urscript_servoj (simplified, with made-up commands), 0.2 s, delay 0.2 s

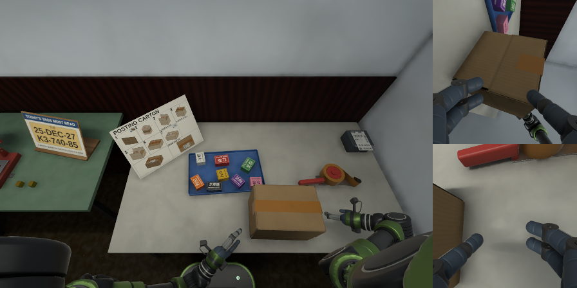R joints 64 13 62 39 -109 16, 372 -529 91, 45 9 -89, 4 -100 -8, 55, tips 0 -37 145, 12 35 146, -12 35 146. L joints -82 -19 66 -144 -76 -23, 268 -81 143, 67 -69 -28, 26 -14 96, 55, tips 0 37 145, 12 -35 147, -12 -35 147. Torso joints 784. Base. Head 0 55. Camera 104 -1 1019, 57 0 -82, 0 -100 0
right: servoj([1.1191, 0.2287, 1.0805, 0.6806, -1.8941, 0.2764])
right: rq_move(145)
right: set_thumb([0.000, -0.037, 0.145])
right: set_index([0.012, 0.035, 0.146])
right: set_middle([-0.012, 0.035, 0.146])
left: servoj([-1.4233, -0.3292, 1.1456, -2.5058, -1.3236, -0.4022])
left: rq_move(144)
left: set_thumb([0.000, 0.037, 0.145])
left: set_index([0.012, -0.035, 0.147])
left: set_middle([-0.012, -0.035, 0.147])
set_torso([0.784])
set_base([0.000, 0.000, 0.0000])
set_head([0.0013, 0.9600])

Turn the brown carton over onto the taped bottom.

right: servoj([1.1987, 0.1790, 1.0960, 1.0314, -1.8415, 0.6997])
right: rq_move(144)
right: set_index([0.012, 0.035, 0.147])
right: set_middle([-0.012, 0.034, 0.146])
left: servoj([-1.3229, -0.3171, 1.1734, -2.4951, -1.2536, -0.4138])
left: rq_move(143)
left: set_thumb([0.000, 0.038, 0.145])
set_base([0.000, 0.000, -0.0001])
set_head([0.0025, 0.9603])
